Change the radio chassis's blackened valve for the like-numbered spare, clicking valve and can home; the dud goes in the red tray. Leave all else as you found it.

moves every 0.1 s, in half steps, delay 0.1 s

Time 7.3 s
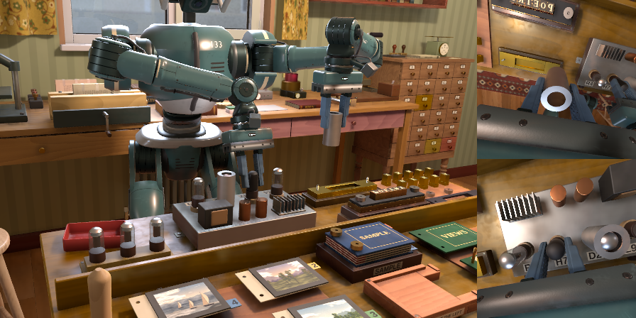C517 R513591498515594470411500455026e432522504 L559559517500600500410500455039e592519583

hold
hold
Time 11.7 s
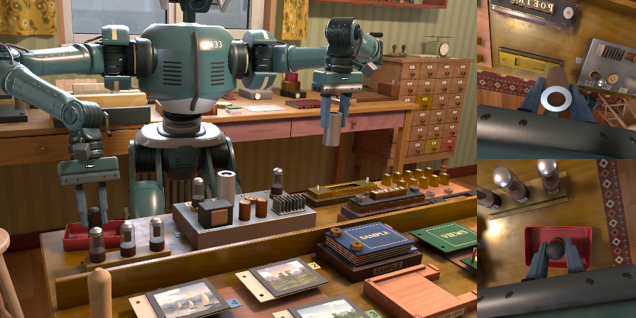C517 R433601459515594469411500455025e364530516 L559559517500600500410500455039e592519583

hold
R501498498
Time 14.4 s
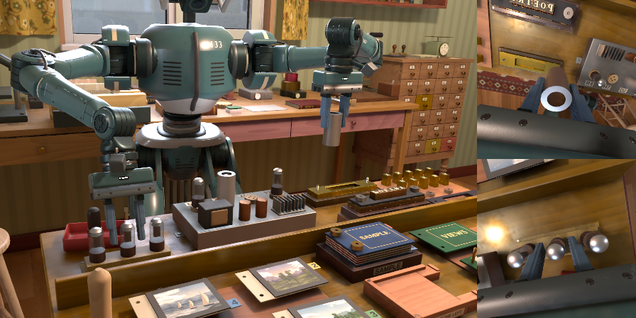C517 R454600441515594469411500455039e389531504 L559559517500600500411500455039e592519583

R500498500500500500491
hold
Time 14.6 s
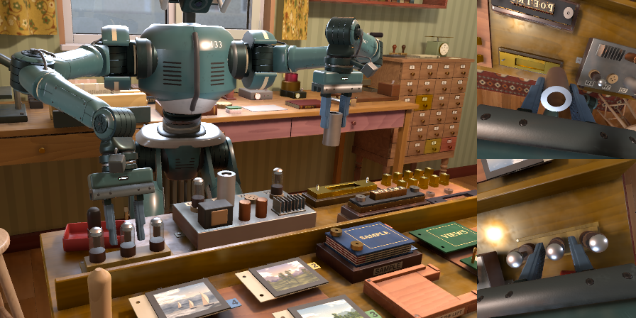C517 R454600441515594469411500455039e388531504 L559559517500600500411500455039e592519583

hold
R500500500500500500491
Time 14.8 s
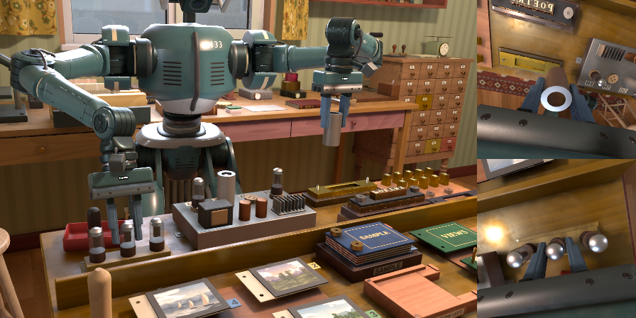C517 R454600441515594469411500455030e388531504 L559559517500600500411500455039e592519583

hold
R500500500500500500491
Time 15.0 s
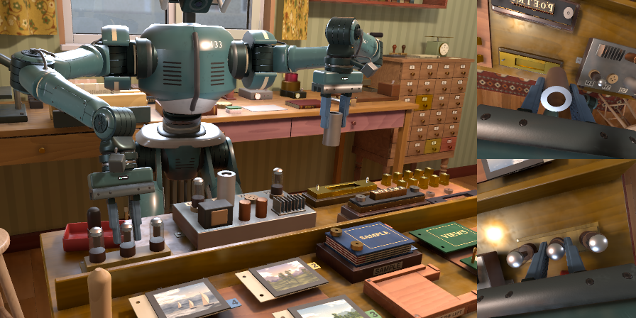C517 R454600441515594469411500455025e388531504 L559559517500600500411500455039e592519583

hold
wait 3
R500482500
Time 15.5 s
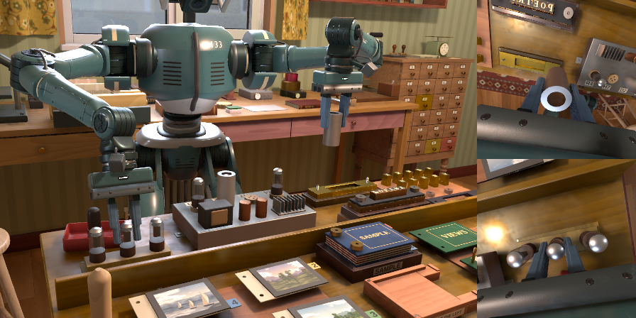C517 R454600441515594469411500455025e388531504 L559559517500600500410500455039e592519583

R502460501
R503430503
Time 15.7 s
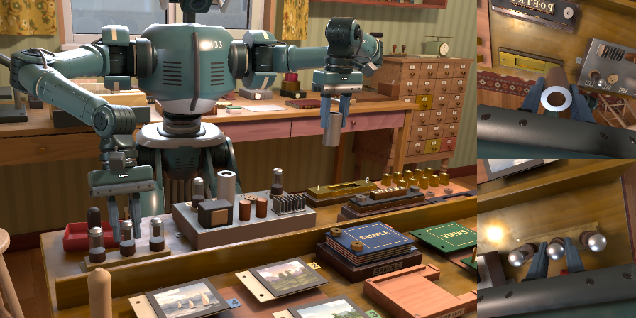C517 R454597441515594469411500455025e388531504 L559559517500600500410500455039e592519583

R508410506e495452503
R514398514
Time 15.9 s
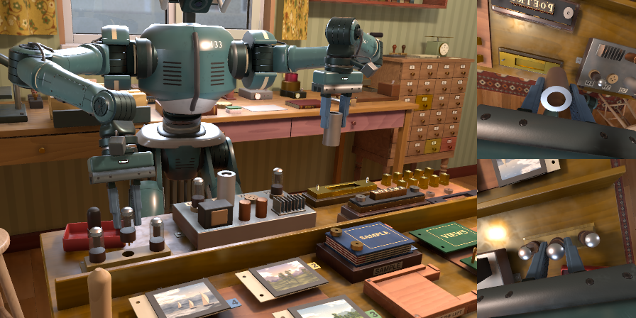C517 R454590441515594469411500455025e388528504 L559559517500600500411500455039e592519583

R521400522
R538414536
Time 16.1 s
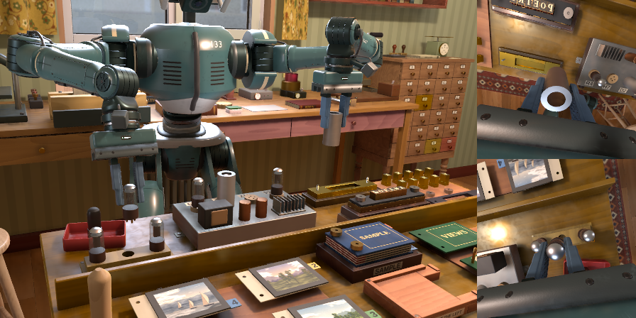C517 R456579443515594469411500455025e387522505 L559559517500600500410500455039e592519583

R554432551
R566456564
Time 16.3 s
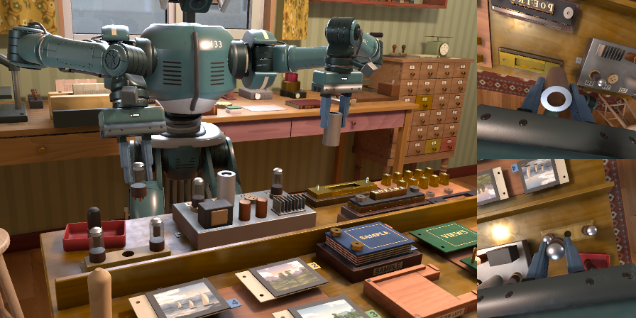C517 R460570447515594469411500455025e388518505 L559559517500600500410500455039e592519583

R576476572
R577492573
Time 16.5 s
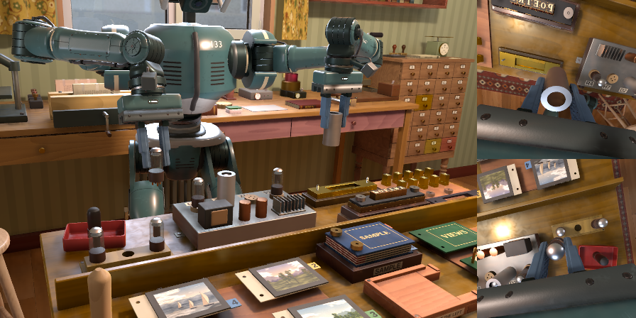C517 R467566454515594469411499455025e391515505 L559559517500600500411500455039e592519583

R579500574
R576500575
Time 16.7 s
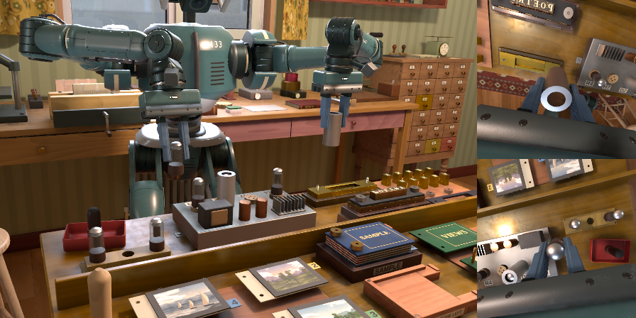C517 R476565462515594469411499455025e395513504 L559559517500600500411500455039e592519583

R577500576e559484497
R579500574e565482499
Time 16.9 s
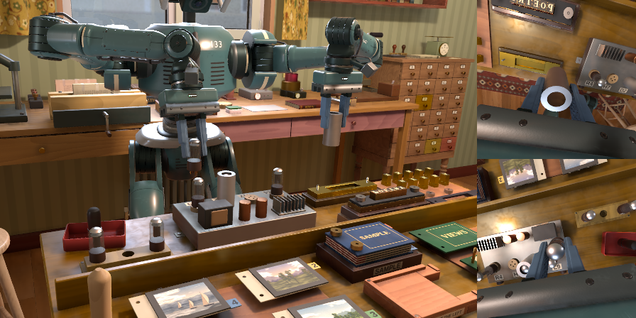C517 R484565470515594469411500455025e401512503 L559559517500600500411500455039e592519583

R579500574
R577500576
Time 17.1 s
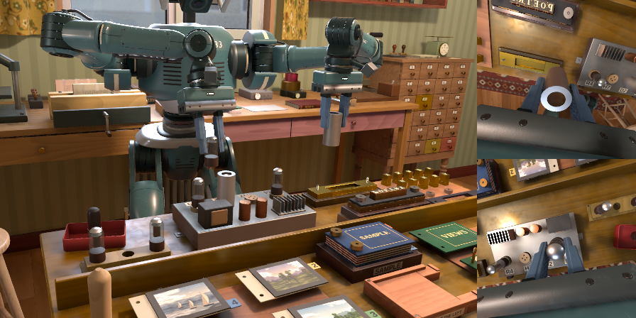C517 R492566478515594469411500455025e407510503 L559559517500600500411500455039e592519583

R576502575
R576512572
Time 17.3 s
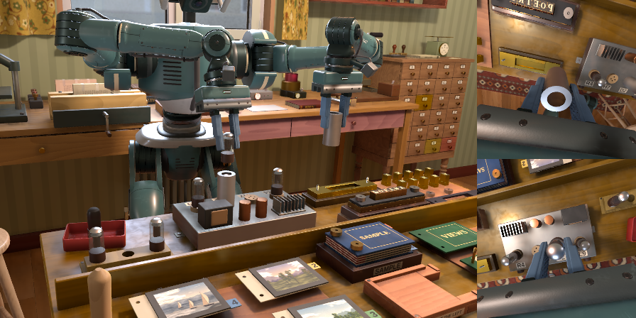C517 R500566486515594469411500455025e415509503 L559559517500600500411500455039e592519583

R571528565
R546556545
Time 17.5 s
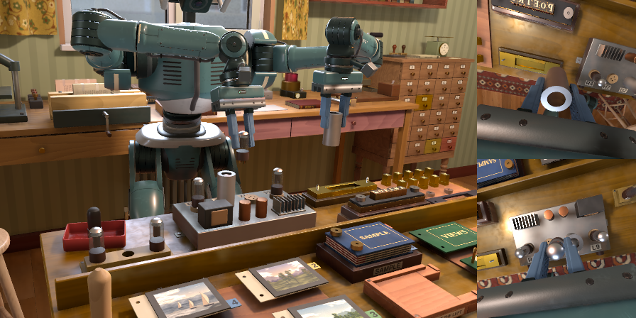C517 R508567493515594469411500455025e423509504 L559559517500600500411500455039e592519583

R522574520
R506568505
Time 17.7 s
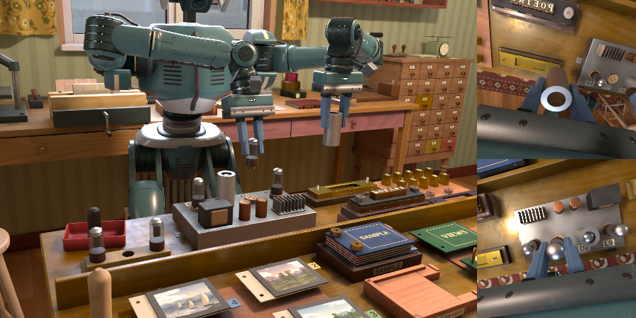C517 R512574497515594469411500455025e429511505 L560559517500600500411500455039e592519583

R500548500
R500522500
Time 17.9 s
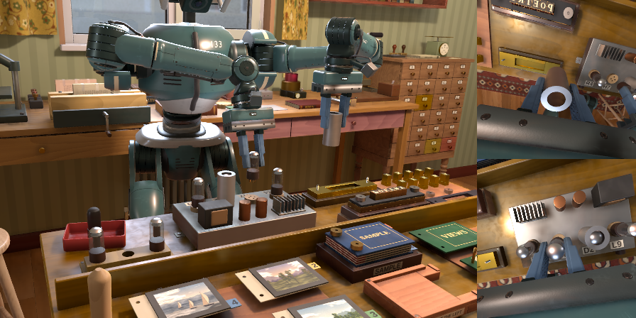C517 R513580498516594470411500455025e431515505 L559559517500600500410500455039e592519583

R498508499
R500500500
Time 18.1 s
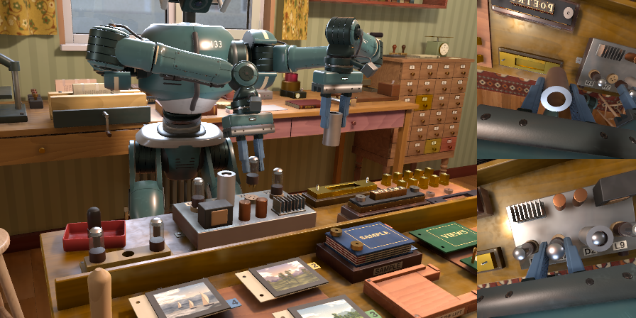C517 R513582498516594469411500455025e431517505 L559559517500600500410500455039e592519583

hold
R500502500
R500514500
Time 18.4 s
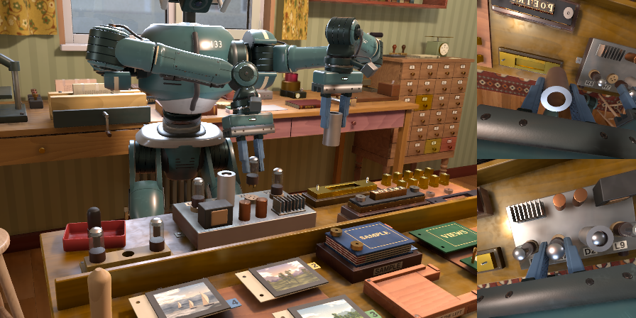C517 R513582498516594469411500455025e431517504 L559559517500600500411500455039e592519583

R500528500
R500534500
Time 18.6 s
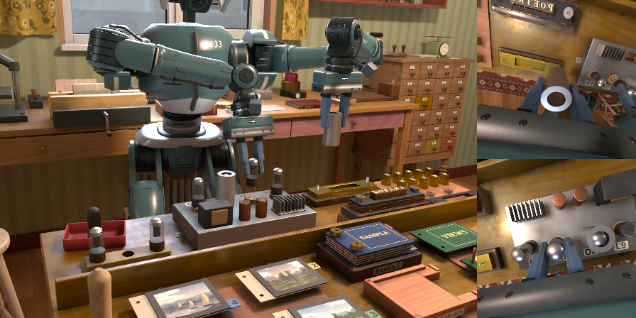C517 R513584498516594470411500455025e431517504 L559559517500600500411500455039e592519583

R501530498
R500526500
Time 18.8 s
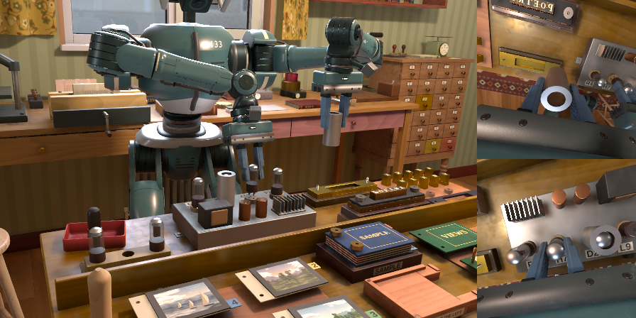C517 R513588498516594470411500455025e431519504 L559559517500600500411500455039e592519583

R500522500
R500526500
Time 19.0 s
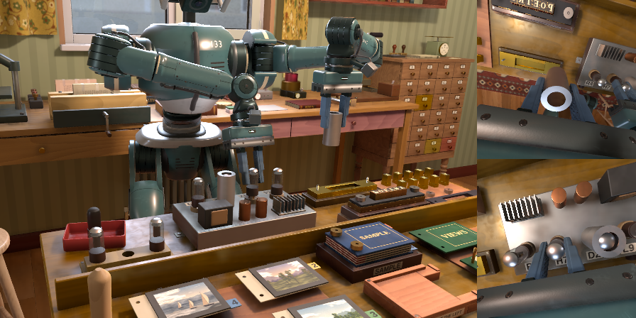C517 R513589498516594469411500455025e432520504 L559559517500600500411500455039e592519583

R500532500
R498538499
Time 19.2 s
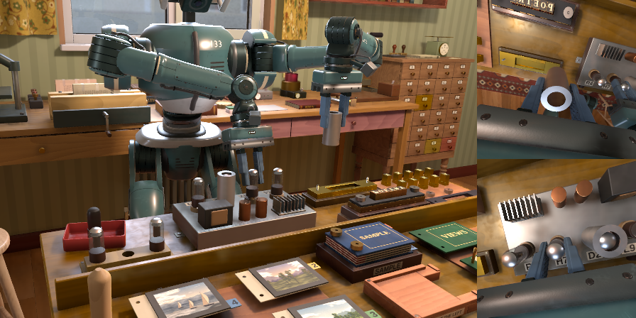C517 R513590498516594469411500455025e432521504 L559559517500600500410500455039e592519583

R498544499
R498538499
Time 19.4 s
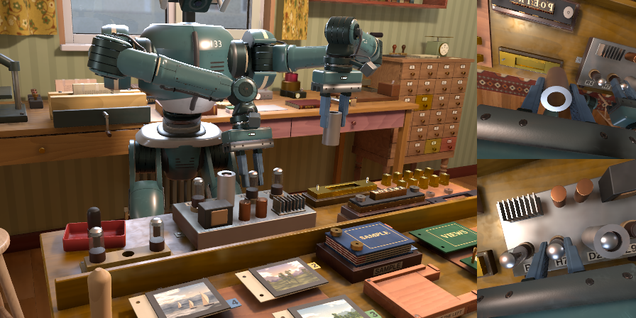C517 R513591498516594469411500455025e432521504 L559559517500600500410500455039e592519583

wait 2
R500526500
R500514500
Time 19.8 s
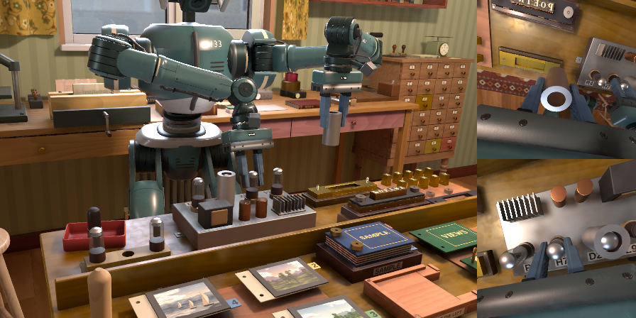C517 R513591498516594469411500455025e432522504 L559559518500600500410500455039e592519583

R500504500
R500496500
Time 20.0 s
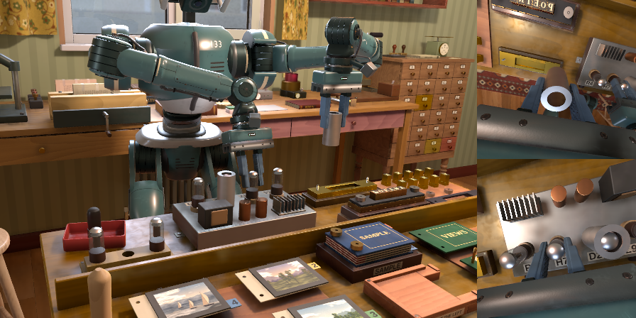C517 R513591498516594469411500455025e432522504 L559559517500600500411500455039e592519583

R500494500
hold
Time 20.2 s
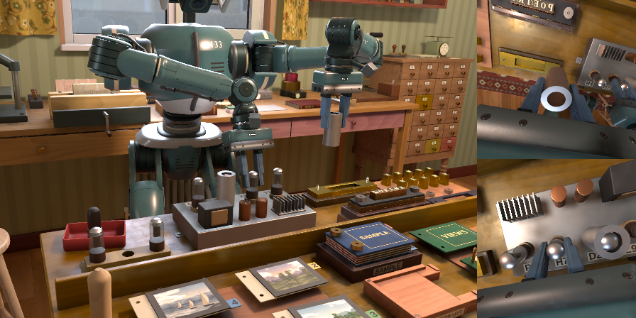C517 R513591498516594469411500455025e432521504 L559559517500600500411500455039e592519583

hold
R500500500
hold
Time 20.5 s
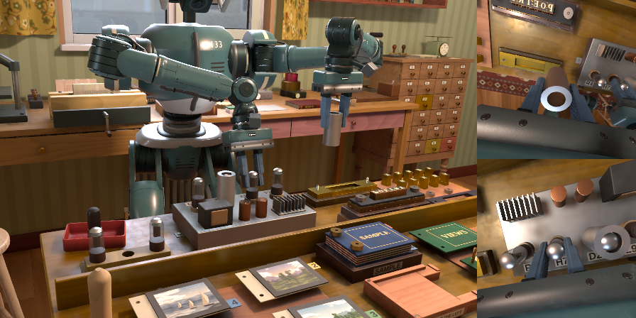C517 R513591498516594470411500455025e432521504 L559559517500600500411500455039e592519583

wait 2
R500500500500500500514
hold
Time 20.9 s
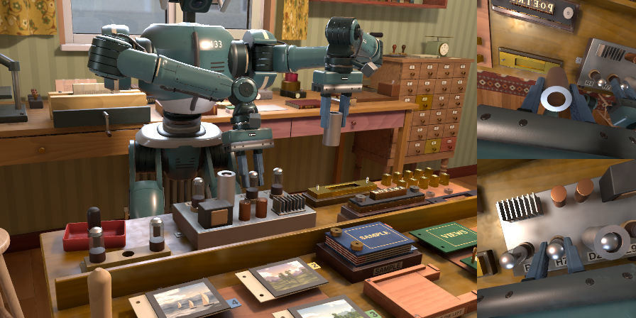C517 R513591498516594470411500455025e432521504 L559559517500600500410500455039e592519583

hold
hold
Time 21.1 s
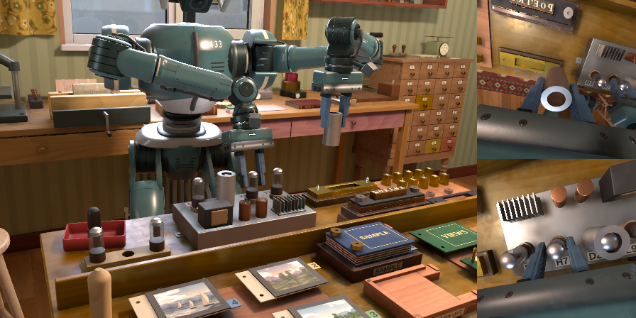C517 R513591497516594469411500455038e432521504 L559559517500600500410500455039e592519583

R499492502
R499470502
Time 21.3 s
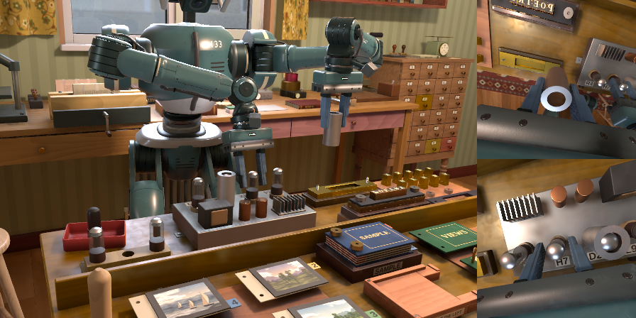C517 R513591497516594469411500455039e432521504 L559559517500600500410500455039e592519583

R497442500 L493500496
R496418499 L475500490
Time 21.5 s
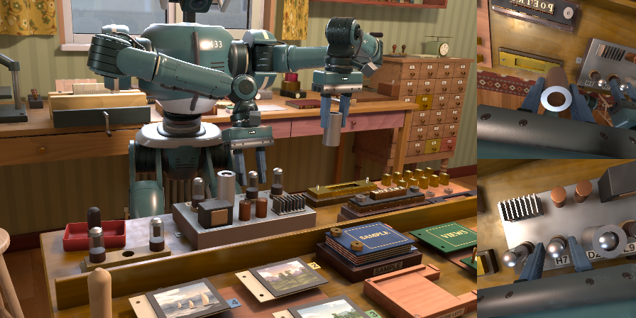C517 R513588498516594470411500455039e431520504 L559559517500600500410500455039e592519583

R478412495 L450500480
R442430489 L423500471
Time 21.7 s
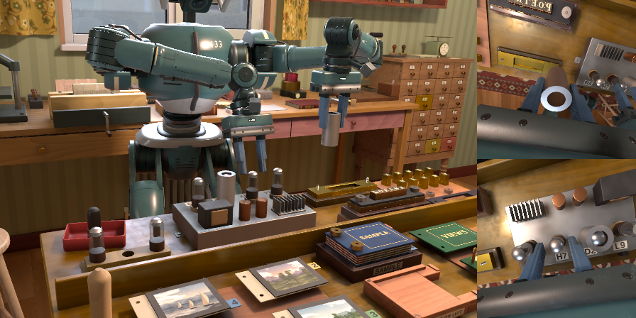C517 R512580498516594469411500455039e430516504 L557559516500600500411500455039e591519581

R410454484 L404502463
R393474480 L395502458
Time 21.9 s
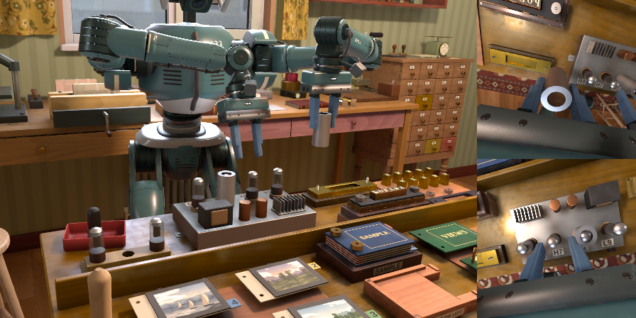C517 R507572497516594469411500455039e424511504 L550559513500600500411500455039e589518576

R390484480 L393502457e444488423
R388490479 L392502458e437486425
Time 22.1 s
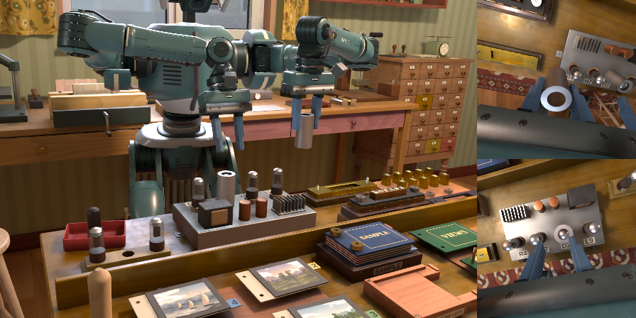C517 R496569494516594469411500455039e413510503 L539559509500600500411500455039e584518567

R391490478 L396508459e435492431
R396490479 L407524463e440504441
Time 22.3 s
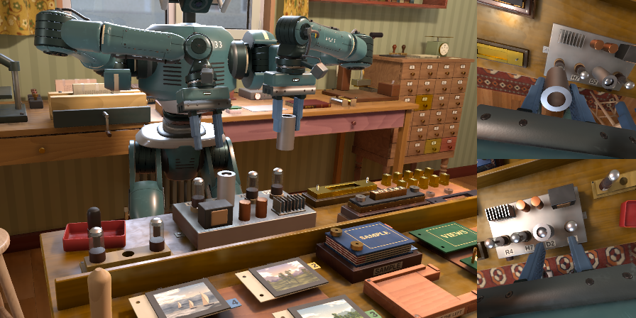C517 R484568492516594469411501455039e401510504 L528560504500600501411501455039e577516559

R407490484 L429544470
R434494490 L464558484
